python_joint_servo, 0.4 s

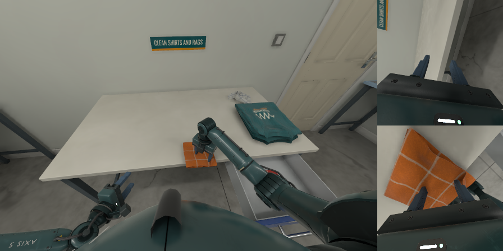R joints 32 12 -35 83 28 -104 76, 475 -130 816, -1 0 -100, -67 -74 1, 67. L joints 45 65 -114 121 -57 -59 37, 372 213 846, 89 -28 -36, -38 -1 -93, 51. Torso joints 447. Base. Head -7 43. Camera 111 -10 1381, 73 -9 -68, -12 -99 0
right.servo_j([0.557, 0.216, -0.613, 1.456, 0.489, -1.814, 1.320])
right.gripper.move(0.067)
left.servo_j([0.791, 1.127, -1.995, 2.116, -0.994, -1.023, 0.653])
left.gripper.move(0.051)
torso.move(0.447)
base.move(0.000, 0.000, 0.000)
head.move(-0.120, 0.749)

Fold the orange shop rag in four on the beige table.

right.servo_j([0.544, 0.228, -0.612, 1.472, 0.489, -1.816, 1.320])
right.gripper.move(0.068)
left.servo_j([0.792, 1.127, -1.995, 2.117, -0.993, -1.022, 0.652])
head.move(-0.122, 0.750)
